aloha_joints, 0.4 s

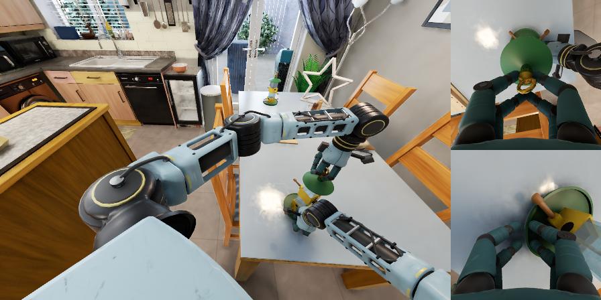R joints 73 1 -114 64 70 -50 50, 514 45 21, 26 13 -96, 86 42 29, 11, tips 19 -14 131, 19 12 130, -19 15 131, -19 -14 131. L joints 85 12 -77 57 77 -102 68, 573 93 264, -3 8 -100, -91 -41 0, 15, tips 19 16 131, 19 -15 131, -19 -5 127, -19 6 127. Torso joints 752. Base. Head 49 43. Camera 105 61 687, 48 55 -69, 75 -66 0
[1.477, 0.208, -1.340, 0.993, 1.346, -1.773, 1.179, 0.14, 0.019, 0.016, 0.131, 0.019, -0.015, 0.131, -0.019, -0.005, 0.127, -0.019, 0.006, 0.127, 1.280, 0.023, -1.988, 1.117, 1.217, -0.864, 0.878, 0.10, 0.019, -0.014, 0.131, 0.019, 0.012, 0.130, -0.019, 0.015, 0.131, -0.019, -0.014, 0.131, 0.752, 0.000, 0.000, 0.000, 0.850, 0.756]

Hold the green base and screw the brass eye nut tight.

[1.509, 0.212, -1.402, 0.982, 1.352, -1.676, 0.091, 0.01, 0.019, -0.001, 0.123, 0.019, 0.011, 0.118, -0.019, 0.008, 0.119, -0.019, -0.007, 0.120, 1.262, 0.011, -1.983, 1.076, 1.240, -0.858, 0.838, 0.09, 0.019, -0.014, 0.132, 0.019, 0.012, 0.131, -0.019, 0.027, 0.135, -0.019, -0.014, 0.131, 0.752, 0.000, 0.000, 0.000, 0.849, 0.756]
